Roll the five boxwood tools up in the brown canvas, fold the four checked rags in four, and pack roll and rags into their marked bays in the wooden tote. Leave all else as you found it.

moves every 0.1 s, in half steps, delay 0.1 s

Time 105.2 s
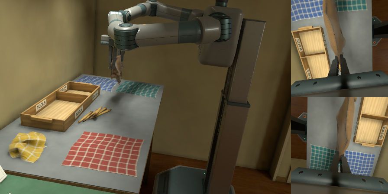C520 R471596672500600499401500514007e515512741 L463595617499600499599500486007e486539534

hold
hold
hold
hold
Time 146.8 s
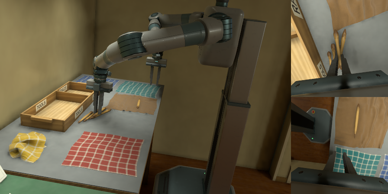C520 R528630675500600500401500514029e525534754 L452648580499600493597500476012e493545519

L530426523500498500500
L554438551501496499500
L574460579504496498500
L586482601504494498500e480504547
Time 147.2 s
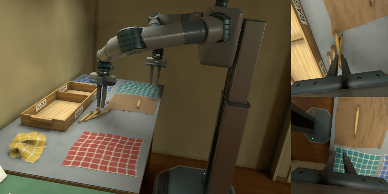C520 R528630675500600500401500514029e525534754 L455640583498600493597500477012e492540518

L592496612504494498500e476514563
L596502614504494498500e476518568
L598504615504494498500e478524573
L598504615506494500500e479526577
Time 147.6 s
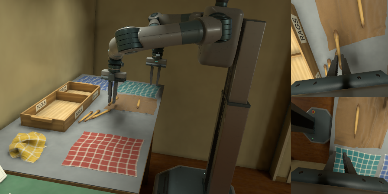C520 R528630675500600500401500514029e525534754 L468638598499600495598500480012e489540525

L598504615506494500500
L598506615506494500500
L596508614506494500500
L590514608506494500500
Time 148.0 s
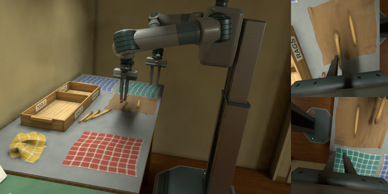C520 R528630675500600500401500514029e525534754 L484639618499600497599500483012e486545537

R501498499 L583522596504494498500
L563536571504496498500
L539546543
L520552519
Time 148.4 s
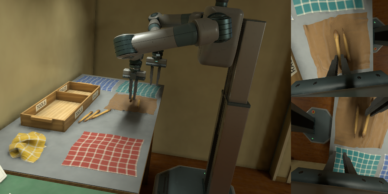C520 R528630675500600500401500514029e525534754 L495642631500600499599500486012e486551551

L509548505
L504534501
hold
hold
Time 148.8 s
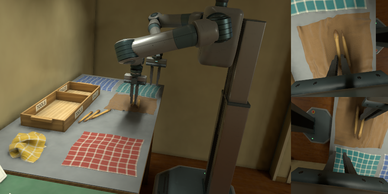C520 R528630675500600500401500514029e525534754 L497650633500600500599500486012e487557553

hold
hold
L501500499500500500510
L501500499500500500507
hold
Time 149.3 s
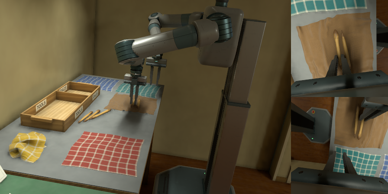C520 R528630675500600500401500514029e525534754 L497651634500600500599500486014e487557553

hold
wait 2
L501472499e493478502
L498446493
L480430472500506500500
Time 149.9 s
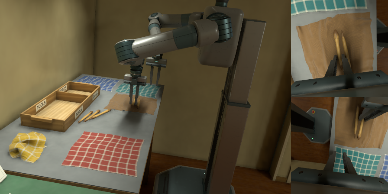C520 R528630675500600500401500514029e525534754 L497651634500600500599500486019e487557553

L458434446500512500500
L436456422500518500500
L423476407500522500500
L417492399500524500500
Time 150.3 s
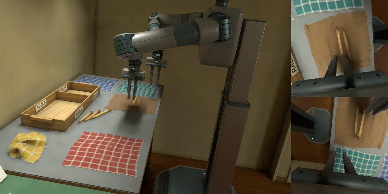C520 R528630675500600500401500514029e525534754 L493641628500600500598500482019e486549547

L413498395500524500500
L414500396500524500500e516470419
L413500395499524501500
L411500396499526501500
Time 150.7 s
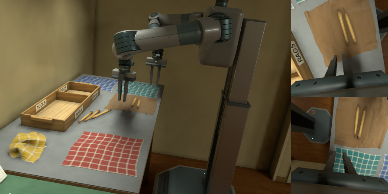C520 R528630675500600500401500514029e525534754 L480640613500600500595500470019e488545533

L411502396499526501503
L415508400500526500500
L421516406500524500500
L442534428
